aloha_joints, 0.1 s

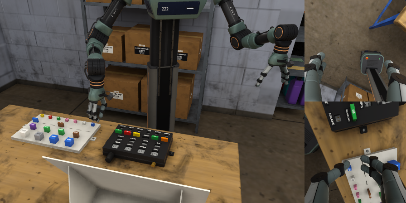R joints 0 37 89 33 -85 39, 431 -467 77, 6 -6 -100, 77 -63 9, 23, tips 0 -20 145, 12 20 146, -12 19 147. L joints 22 20 93 21 -115 91, 511 352 204, 0 0 -100, 0 -100 0, 126, tips 0 75 145, 12 -74 147, -12 -74 147. Torso joints 916. Base. Camera 1396 -466 678, -85 22 -48, 24 97 1
[0.384, 0.354, 1.625, 0.364, -2.006, 1.592, 1.00, 0.000, 0.075, 0.145, 0.012, -0.074, 0.147, -0.012, -0.074, 0.147, -0.003, 0.642, 1.547, 0.584, -1.482, 0.676, 0.18, 0.000, -0.020, 0.145, 0.012, 0.020, 0.146, -0.012, 0.019, 0.147, 0.916, 0.000, 0.000, 0.000]

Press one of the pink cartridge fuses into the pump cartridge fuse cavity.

[0.384, 0.352, 1.625, 0.361, -2.005, 1.591, 1.00, 0.000, 0.075, 0.145, 0.012, -0.074, 0.147, -0.012, -0.074, 0.147, -0.138, 0.800, 1.576, 0.730, -1.370, 0.781, 0.18, 0.000, -0.021, 0.145, 0.012, 0.020, 0.147, -0.012, 0.020, 0.147, 0.916, 0.000, 0.000, 0.000]
